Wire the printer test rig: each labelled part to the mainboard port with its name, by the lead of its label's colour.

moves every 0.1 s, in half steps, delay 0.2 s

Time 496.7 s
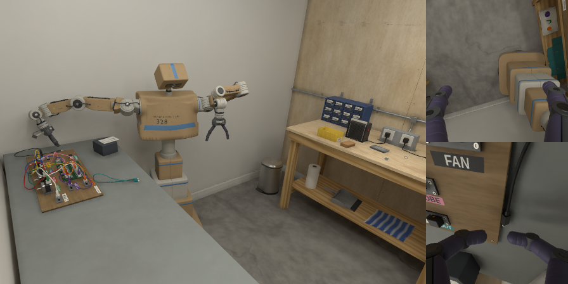C522 R258692661543590506439524575025t500479630i500521630e293621681 L516666674500600500406500465126t500575646i500426647e552592714

R500508508507502504500
R499518512515504506500
R497524514517506506500
R495524513515506506500
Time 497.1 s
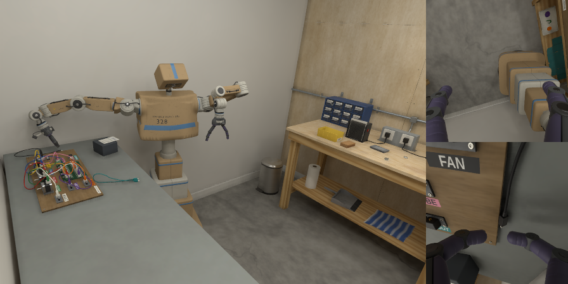C522 R258694662541591510439519577025t500479630i500521630e293622679 L516666674500600500406500465126t500575646i500426647e552592714

R498522510510504502500
R500516506e503504486
R503510503e502498490
R501506504
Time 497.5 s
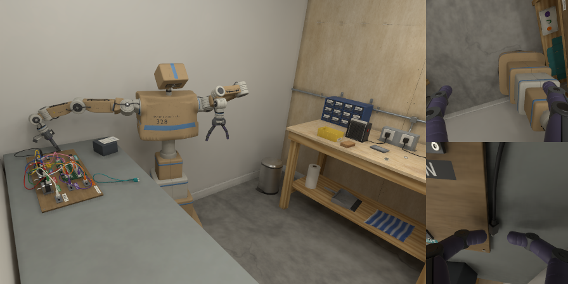C522 R257699664540591515441512580025t500479630i500521630e293625677 L516666674500600500406500465126t500575646i500426647e552591714

R499502506
R496498507
R496496509
R496498509501498502500
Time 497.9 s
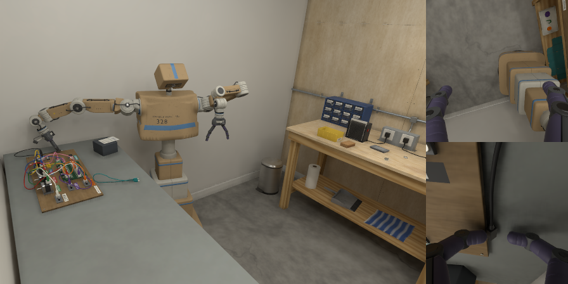C522 R256701664539591515441512580025t500479630i500521630e293625676 L516666674500600500406500465126t500575646i500426647e552592714

R496500509501496502500
R496500509502494500500
R496500509502494500500
R496502509501494502500
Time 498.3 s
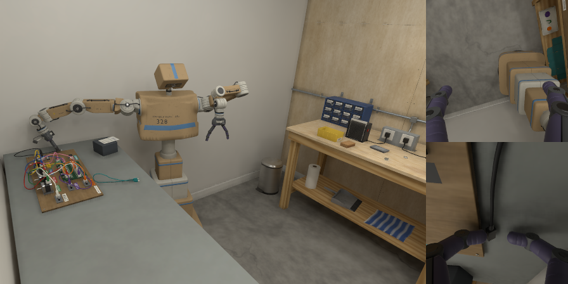C522 R255701666538591517439511579025t500479630i500521630e294626676 L516666674500600500406500465126t500575646i500426647e552592714

R494500509501494502500
R494498509501494502500e502504490 Le499500498
R496498509503494503500
R496498509505494503500
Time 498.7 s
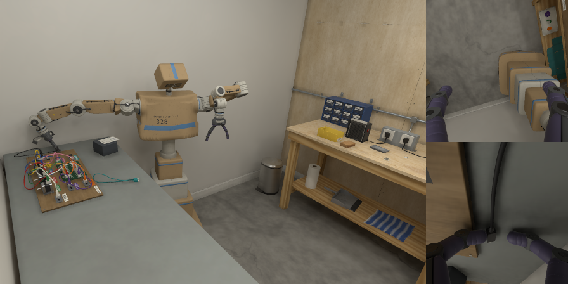C522 R253702667536591520436509576025t500479630i500521630e294628675 L516666674500600500406500465126t500575646i500426647e552592714

R496500507505494503500
R496500507503496505500
R496498507503496505500
R498496508503496503500
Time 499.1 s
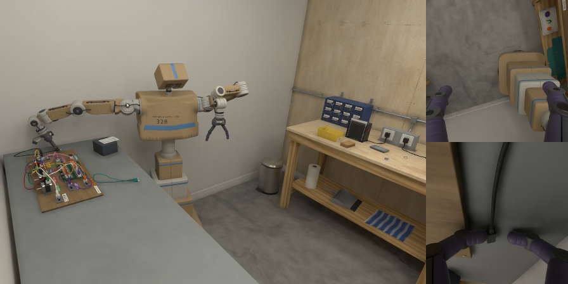C522 R252702668533591524433505574025t500479630i500521630e294628674 L516667674500600500406500465126t500575646i500426647e552592714

hold
hold
hold
hold
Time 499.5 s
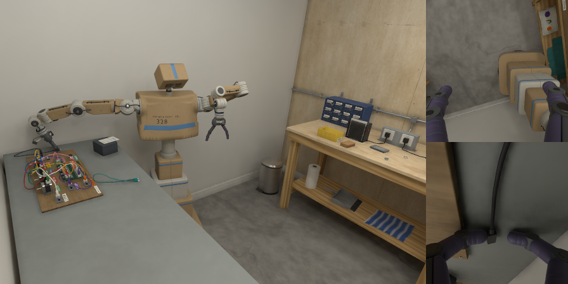C522 R251702669532591526431503573025t500479630i500521630e294628674 L516666674500600500406500465126t500575646i500426647e552592714

hold
R503498503
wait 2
R501498502
hold
Rt500506500i500495500
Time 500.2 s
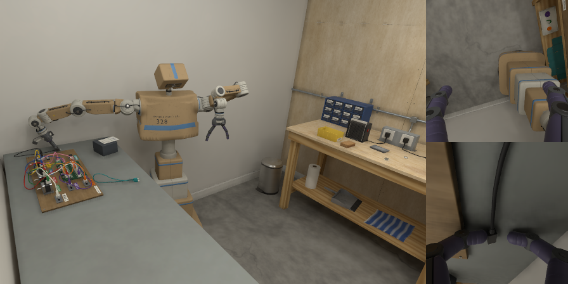C522 R251702669532591526431503573025t500479630i500521630e294628674 L516666674500600500406500465126t500575646i500426647e552592714

hold
hold
Rt500503500i500495500
Ri500495500
